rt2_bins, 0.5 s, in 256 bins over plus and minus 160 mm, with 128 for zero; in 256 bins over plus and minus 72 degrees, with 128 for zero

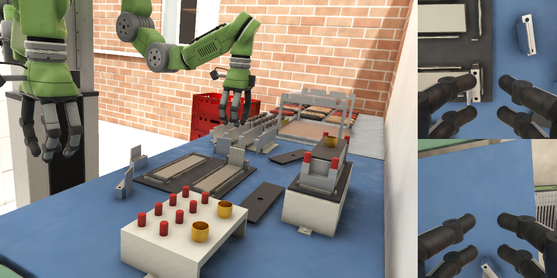R 432 -329 140, 0 0 -100, -100 4 0, 20, tips 18 -18 147, 18 18 146, -18 18 146, -18 -18 146. L 501 182 137, 0 0 -100, -6 100 0, 21, tips 18 18 146, 18 -19 146, -18 -18 146, -18 18 147. Base. Camera 937 -610 325, -53 81 -27, 82 57 8

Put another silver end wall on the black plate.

0 129 127 128 128 128 128 214 128 128 128 128 128 128 128 128 128 128 128 128 128 128 128 128 128 128 212 128 128 128 128 128 128 128 128 128 128 128 128 110 128 134
